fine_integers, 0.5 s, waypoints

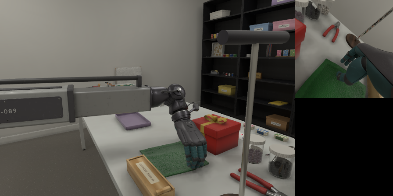R 410 -623 28, 0 -1 -100, -75 -66 1, 29, tips 15 25 122, 21 70 123, 4 70 123, -12 71 120, -27 72 107. Camera -167 -665 379, 92 32 -23, 32 -95 -4
40972,-62267,2816,28494,-12983,41,2936,1537,2544,12212,2117,6970,12312,405,6990,12280,-1241,7080,11980,-2712,7219,10745

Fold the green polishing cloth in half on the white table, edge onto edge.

41038,-62236,1921,28509,-12971,66,2977,1525,2548,12216,2115,6987,12314,407,6934,12304,-1244,7074,11983,-2703,7225,10744
